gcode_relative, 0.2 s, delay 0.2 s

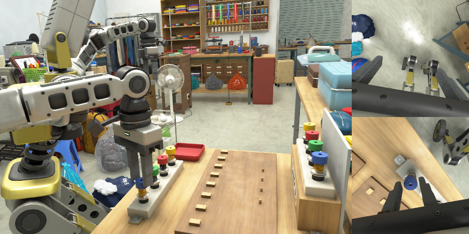R 164 -451 82, 0 0 -100, -37 93 0, 35. L 404 199 212, 0 0 -100, 0 -100 0, 110. Base. Camera 32 -1014 377, 35 89 -27, 92 -38 -6

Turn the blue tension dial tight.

T1 G91 G1 X0.0 Y0.0 Z0.0 A0.0 B0.0 C24.1 S34.7
